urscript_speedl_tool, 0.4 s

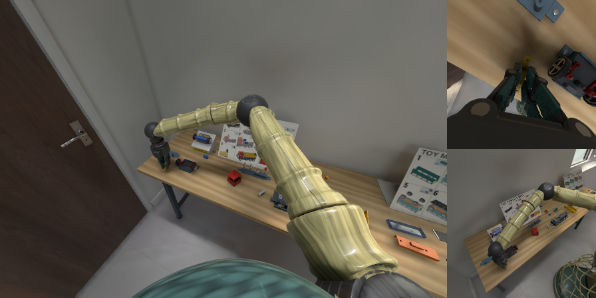R -338 629 614, 0 100 1, 100 0 -10, 11. Base. Head -16 40. Camera 676, 0 64 77, 100 0 0

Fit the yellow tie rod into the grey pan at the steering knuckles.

speedl(in_tool([0.022, 0.068, -0.140, 0.10, 0.17, -0.99]), a=5)
rq_move(255)
set_base([0.000, 0.000, 0.000])
set_head([0.00, 0.00])
